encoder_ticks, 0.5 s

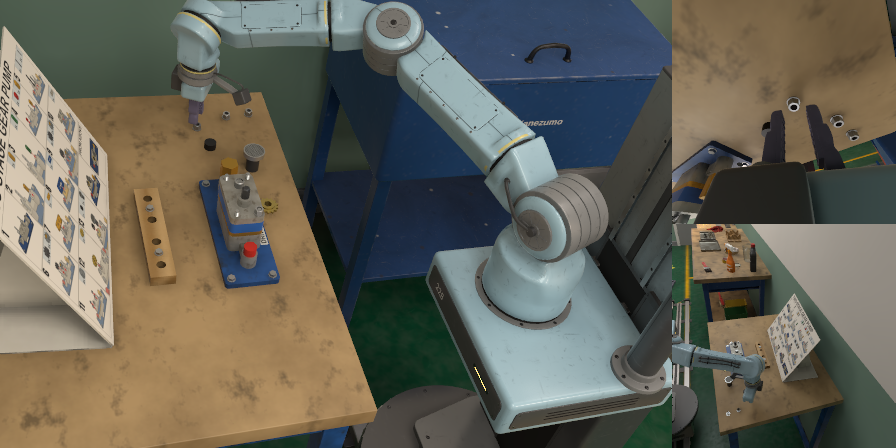R joints -111 -75 -114 59 -92 94 -17, 534 -477 38, -1 1 -100, -46 -89 0, 23. Torso joints 524. Camera 821 788 1071, -32 -65 -69, -94 28 17
783,1190,747,2717,1000,3113,1859,23,524

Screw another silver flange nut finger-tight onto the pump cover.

782,1184,746,2716,996,3104,1853,23,524
